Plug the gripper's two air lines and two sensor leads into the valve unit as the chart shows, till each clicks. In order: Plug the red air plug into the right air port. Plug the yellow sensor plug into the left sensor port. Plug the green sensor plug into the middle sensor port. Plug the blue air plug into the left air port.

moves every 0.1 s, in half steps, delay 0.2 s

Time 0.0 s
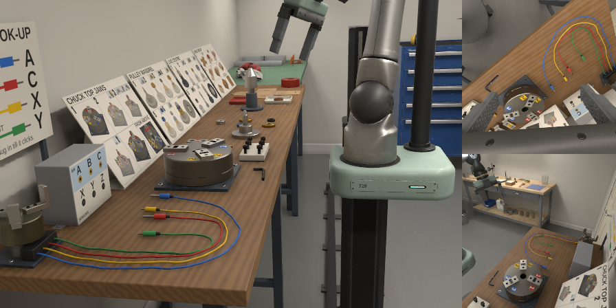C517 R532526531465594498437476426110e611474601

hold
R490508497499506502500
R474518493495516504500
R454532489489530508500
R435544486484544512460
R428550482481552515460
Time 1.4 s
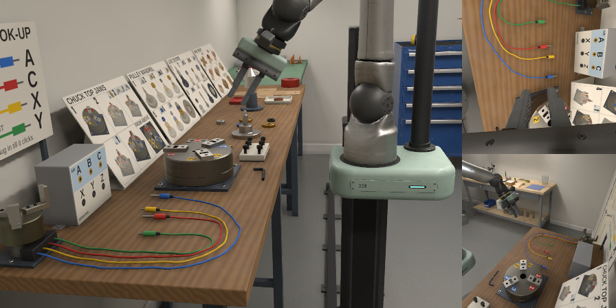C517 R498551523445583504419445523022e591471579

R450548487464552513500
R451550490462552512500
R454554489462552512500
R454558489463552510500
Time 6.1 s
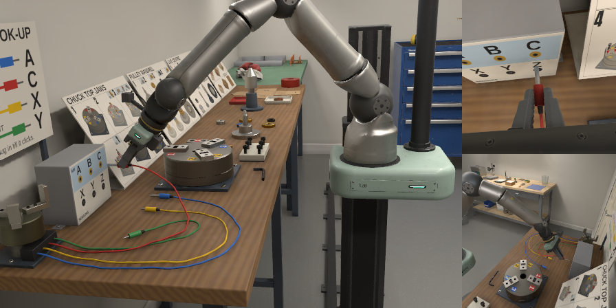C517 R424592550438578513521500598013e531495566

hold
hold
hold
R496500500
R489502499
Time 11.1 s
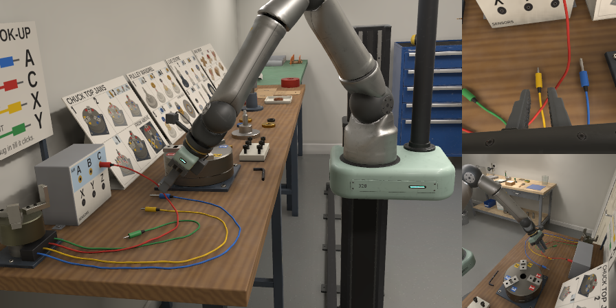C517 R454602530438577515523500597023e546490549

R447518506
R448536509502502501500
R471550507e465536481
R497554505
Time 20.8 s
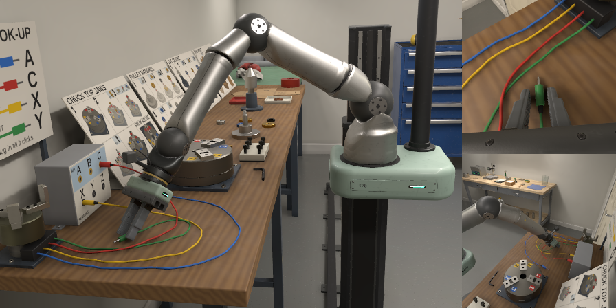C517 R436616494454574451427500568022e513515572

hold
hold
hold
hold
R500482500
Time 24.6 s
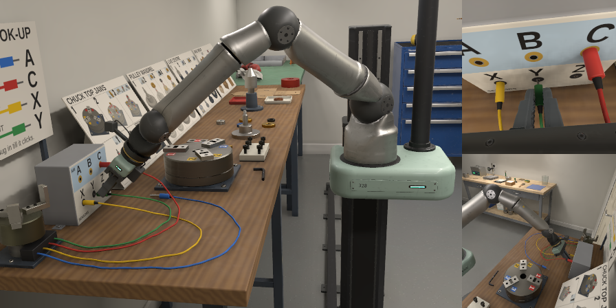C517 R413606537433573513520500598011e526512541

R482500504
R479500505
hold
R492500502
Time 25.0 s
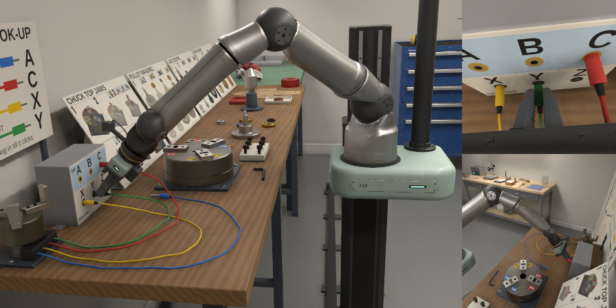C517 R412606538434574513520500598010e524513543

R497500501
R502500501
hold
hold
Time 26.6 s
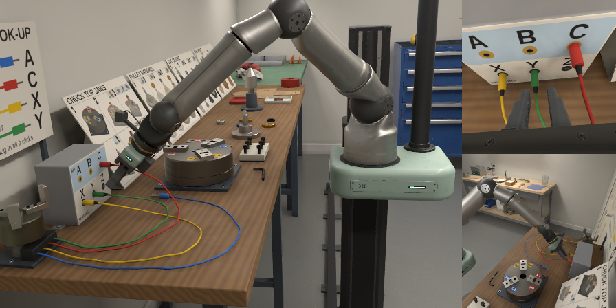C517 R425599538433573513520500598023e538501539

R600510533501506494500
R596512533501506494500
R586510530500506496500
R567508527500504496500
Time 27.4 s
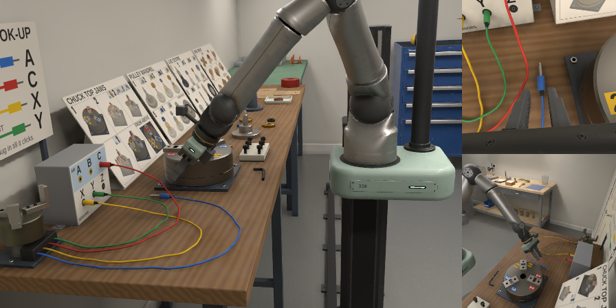C517 R460602550439577517526500597023e559492533

hold
R489512503
R478524507500502500500
R467536507498502499500
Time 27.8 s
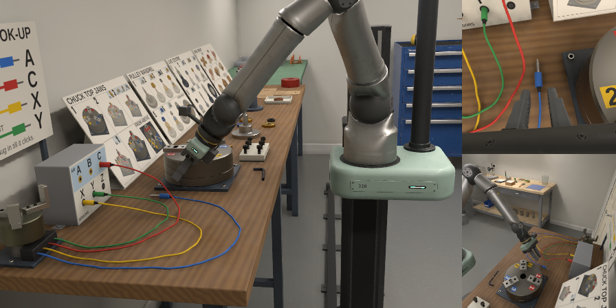C517 R460602550439577517526500597023e558493532

R464542508498502499500
R468540508
R478536504
R487528502
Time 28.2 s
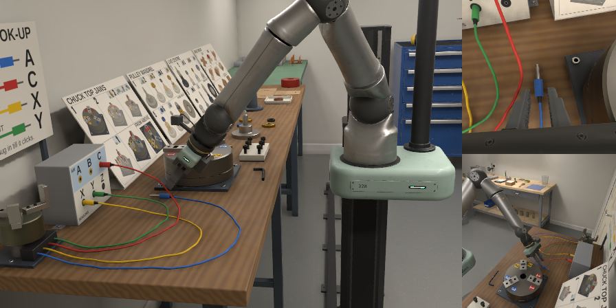C517 R453611552440578517528500596023e548500530

R492520502
hold
R500502500
R500500500500500500478
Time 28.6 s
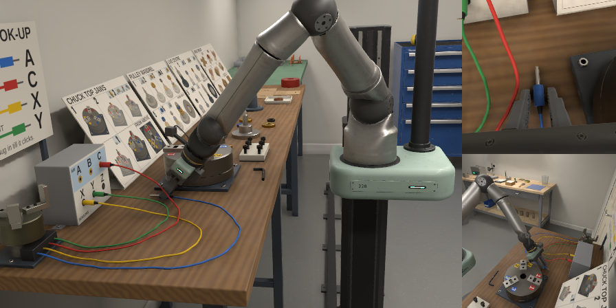C517 R450616553440578517527500596023e545504528

hold
hold
hold
hold
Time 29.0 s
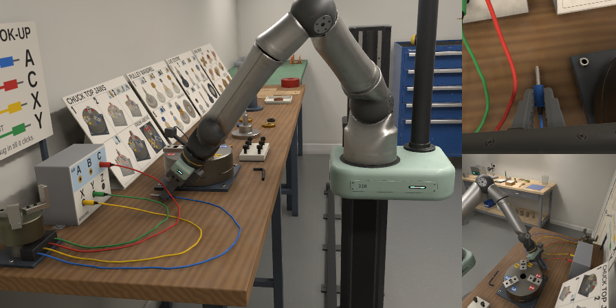C517 R450616553440578517527500596013e545504528

hold
R501484498
R500464496
R499442493
R496426491
R493414487e523440571
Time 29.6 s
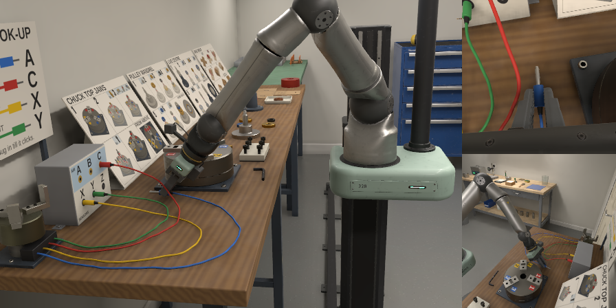C517 R450611552439578517527500596013e548498533

R487414477500496500500
R470434459500494500500
R451462442500494500500
R437488430500494500500
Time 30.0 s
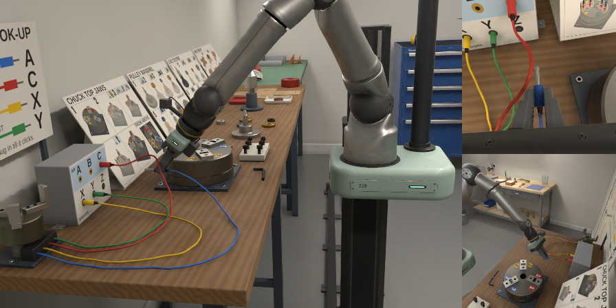C517 R448593548439578516526500597013e551488546

R434502429500494500500
R434510429500494500500
R435510431
R436508446497496501500
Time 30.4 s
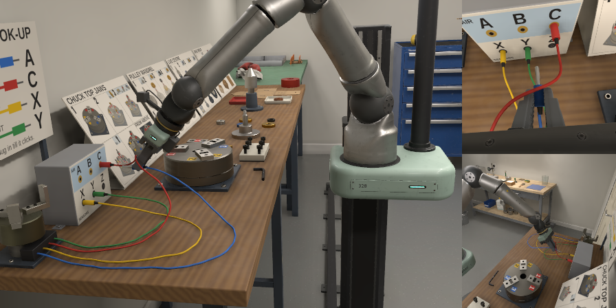C517 R434590533439578514522499598013e541495544

R442506465
R454502485
R469500495
R484500500
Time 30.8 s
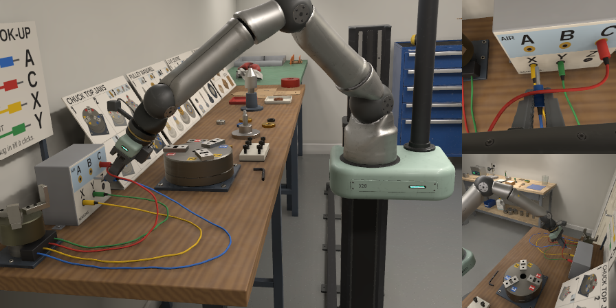C517 R421592523439578512520500598013e532505543

R495500502
hold
hold
R497500501
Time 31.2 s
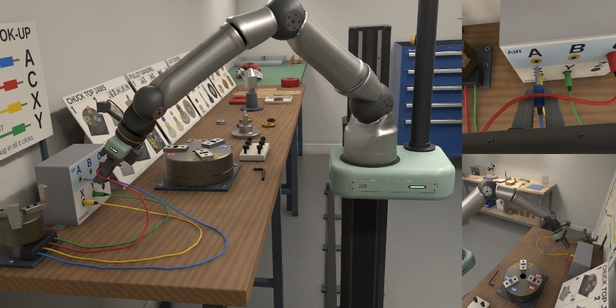C517 R418592523438578512519501598013e530506543

R493498501
R490498502
R489500503
R489500503
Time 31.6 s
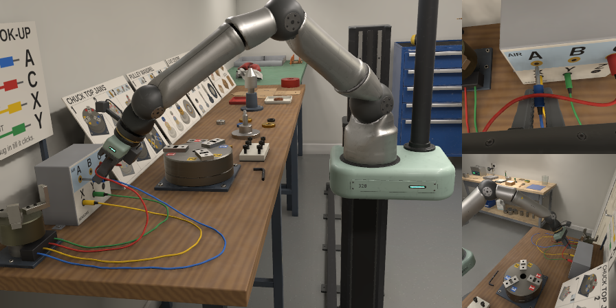C517 R416592523439578512520500598013e529506543

R490500502
R490500502
R487500502
R487500502
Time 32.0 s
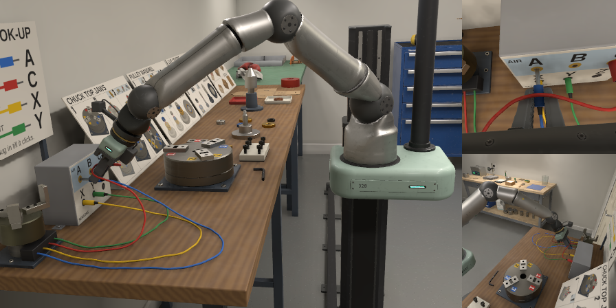C517 R414592523439578512520500598013e528508544

R489500503
R486500504
R484500505
R485500503
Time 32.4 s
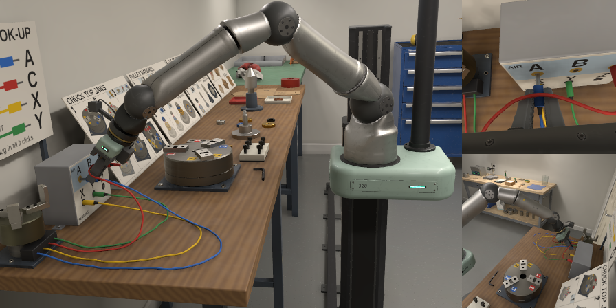C517 R412592524439578512520500598013e526509544

R485500503
R482500504
R479500505
R474502507
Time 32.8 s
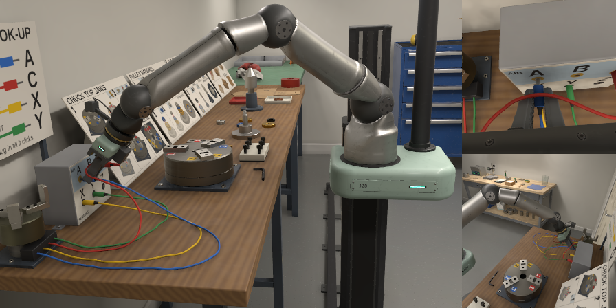C517 R411592524440579512520500598013e525511545

R474502507
R479500505
R489500503
R494500503
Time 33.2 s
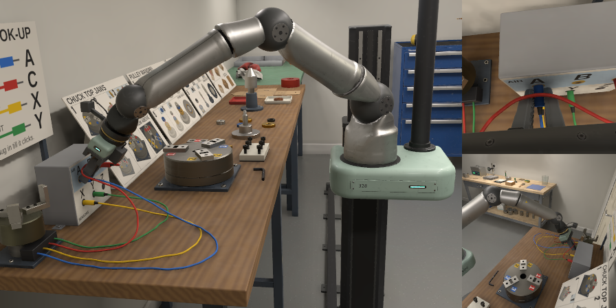C517 R409592524439579512520500598013e523512546

R499500502
R500500500
R502500501502500501500
hold
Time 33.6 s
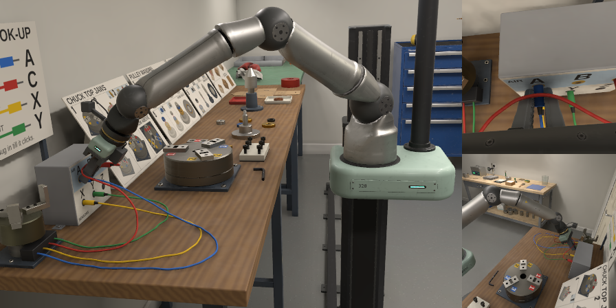C517 R409592524439578512519501598013e524512545

hold
R502500501500500500527
hold
R500500500
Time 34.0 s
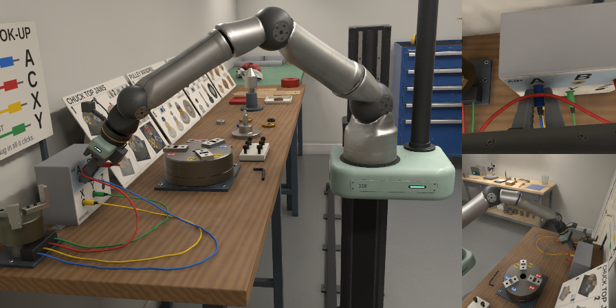C517 R409592524438578512519500598024e524512545

hold
R505494498
R515480497
R528462494
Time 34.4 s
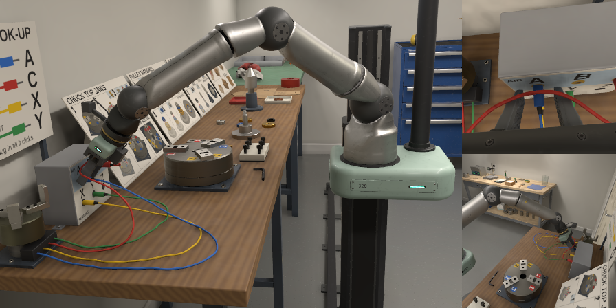C517 R409591524438578512519500598040e524511545

R540448492e536454510
R550436488
R553432490
R546442490
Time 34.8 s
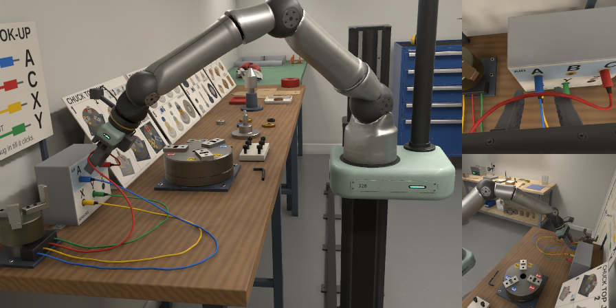C517 R417580523438578512519500598040e532502547

R535456494
R521474495
hold
hold
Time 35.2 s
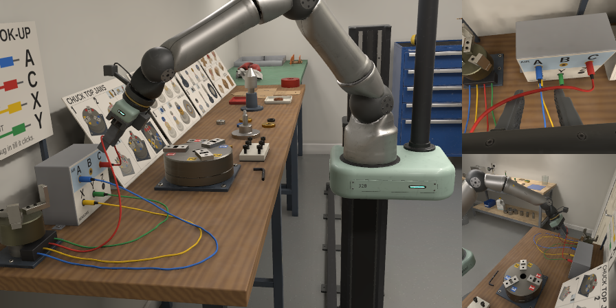C517 R425570521438578512519500598040e540494548

hold
hold
R515514497499500493500
R533530493499500486500
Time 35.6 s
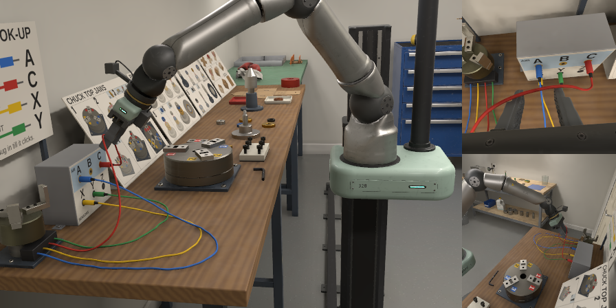C517 R426570521438578512519500598040e540494548

R546540490495500479500
R555546491494500472500
R557546492494500469500
R558546488494500469500
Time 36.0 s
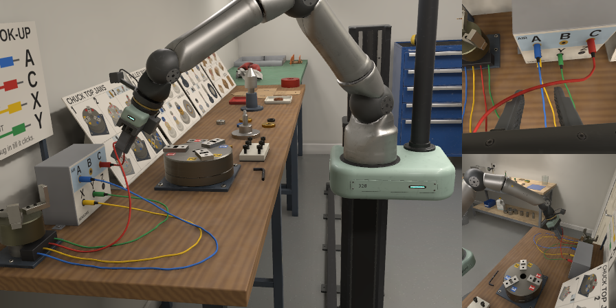C517 R435578519451587510519500598040e539494550

R561540487495500470500
R565530485495500475500
R566514487497500485500
R567502488
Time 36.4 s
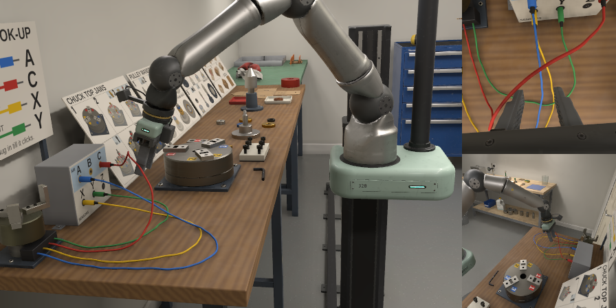C517 R449587516471595506519500598040e538494552

R567492486e538472509
R561484487
R552484491
R540486492
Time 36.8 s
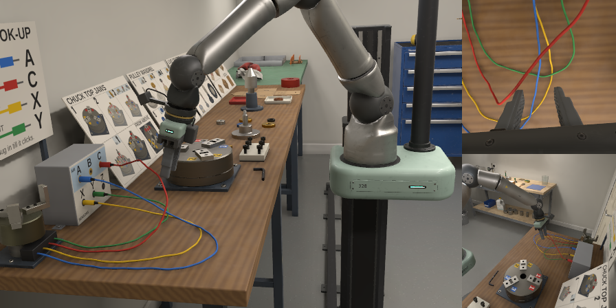C517 R463586514473596505519500598040e547488554

R522494496
hold
R500500500
hold
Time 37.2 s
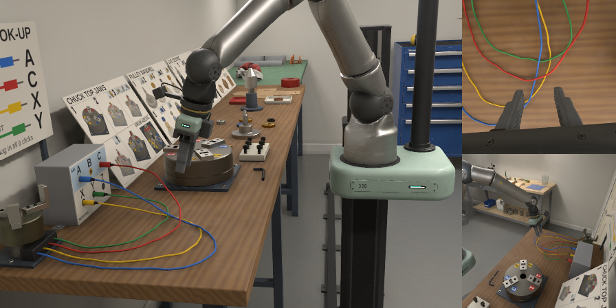C517 R469584513473596506519500598040e551485554

hold
hold
hold
hold
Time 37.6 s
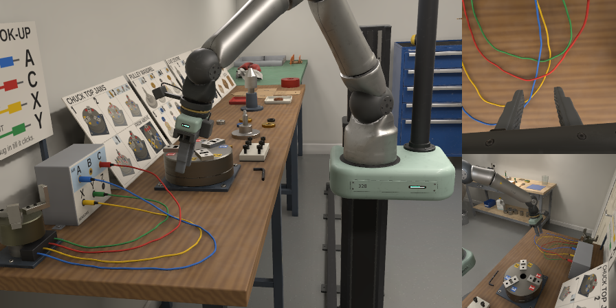C517 R469584513473596506519500598040e551485554

hold
hold
hold
hold
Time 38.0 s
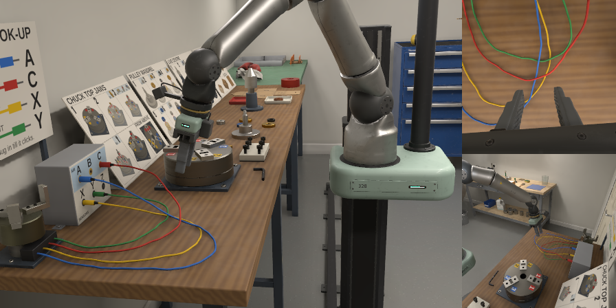C517 R469584513473596506519500598040e551485554

done
